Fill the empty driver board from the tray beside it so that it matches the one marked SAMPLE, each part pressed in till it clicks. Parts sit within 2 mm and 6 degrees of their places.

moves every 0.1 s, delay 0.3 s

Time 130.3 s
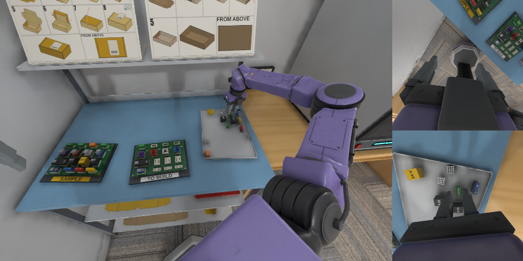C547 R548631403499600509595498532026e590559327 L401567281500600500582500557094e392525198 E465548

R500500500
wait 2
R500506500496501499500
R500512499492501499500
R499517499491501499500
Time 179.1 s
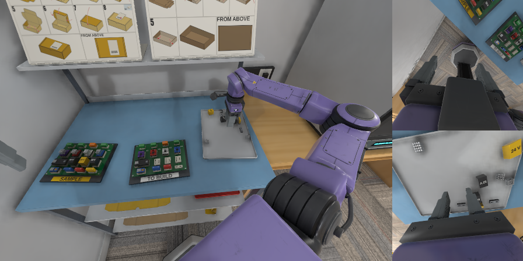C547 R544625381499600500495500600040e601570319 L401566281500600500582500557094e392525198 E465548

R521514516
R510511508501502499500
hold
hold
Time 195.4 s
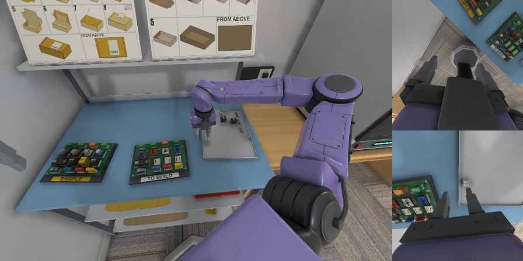C547 R511624361500600500598500519040e587555328 L401567281500600500582500557094e392525198 E465548

R545503559
R544506557500498499500
R538511550
R530514540501498500500
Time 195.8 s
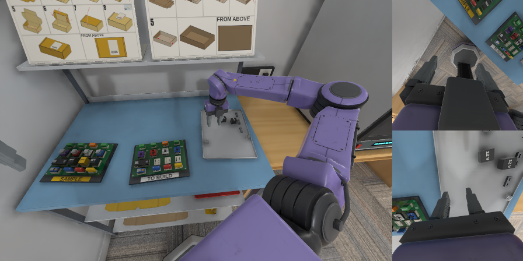C547 R525625379499600500598500521040e590557327 L401566281500600500582500557094e392525198 E465548

R520515526501498499500
R511513515
R505509506
hold
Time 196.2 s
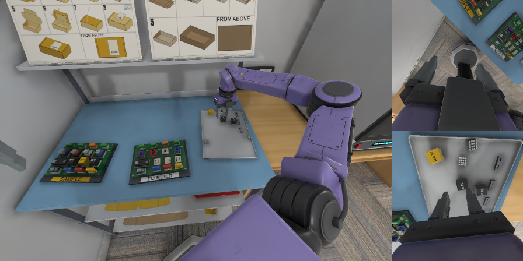C547 R536628393499600500597501523040e588558328 L401566281500600500582500557094e392525198 E465548

hold
hold
hold
hold
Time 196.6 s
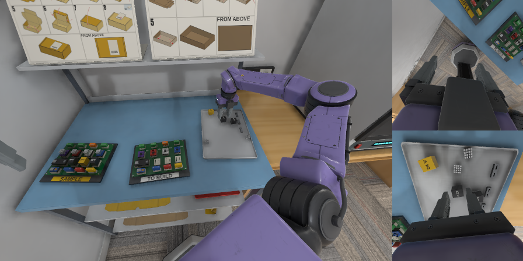C547 R537631394500600500597500524040e587558329 L401567281500600500582500557094e392525198 E465548

hold
R500503500
R500507501500501501500
R500511501
R500512501
R500509500
R500506500
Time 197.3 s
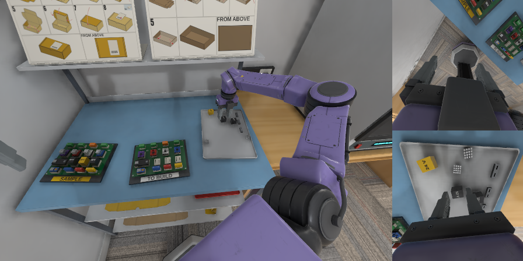C547 R537632394500600500597500523040e587559329 L401567281500600500582500557094e392525198 E465548

hold
hold
hold
R500500499500500500460
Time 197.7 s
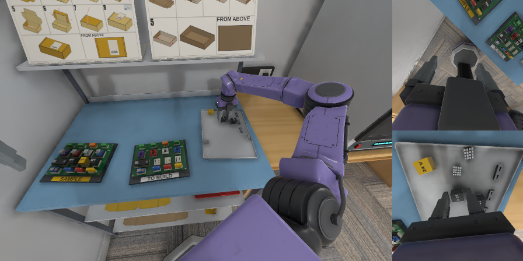C547 R537635395500600500597500523040e587559330 L401567281500600500582500557094e392525198 E465548

hold
hold
R500500500
R500499500
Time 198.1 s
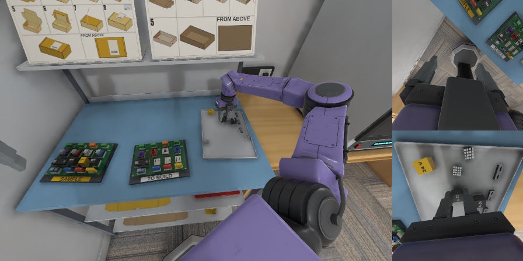C547 R537635394500600500597500523027e587559329 L401567281500600500582500557094e392525198 E465548

R499493500500497500500
R498486499500493500500
R492475494500486500500
R485468487500480500500
R471468475500476500500
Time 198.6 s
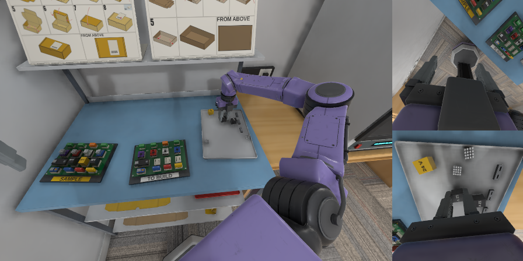C547 R537634394500600500597500525027e587559329 L401567281500600500582500557094e392525198 E465548

R458475465500474500500
R449485457499474499500
R445493455499474500500
R444498453499474500500
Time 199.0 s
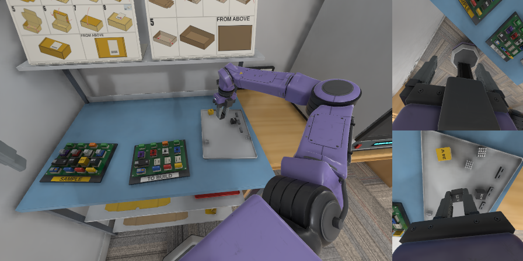C547 R529624388499600501588500547027e587556328 L401566281500600500582500557094e392525198 E465548

R444500453499474500500
R444500452500474500500
R444500452500474501500
R444501452499474501500
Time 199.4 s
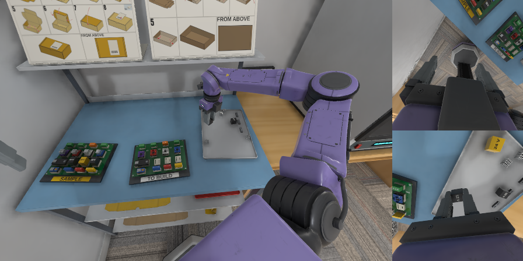C547 R512622374500600500571500570027e581551330 L401567281500600500582500557094e392525198 E465548

R443501452499474501500
R443500452499474501500
R443500452499474501500
R443500452500474501500
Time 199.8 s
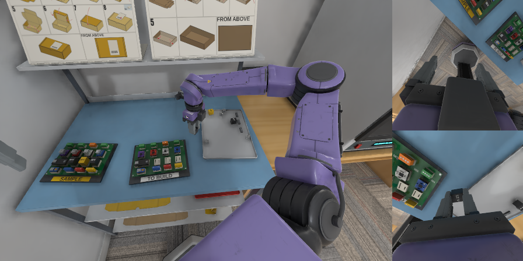C547 R494622359501600500548500588027e571547333 L401567281500600500582500557094e392525198 E465548

R443501452500474501500
R444504453499474501500
R447507456499474501500
R457514464499475501500
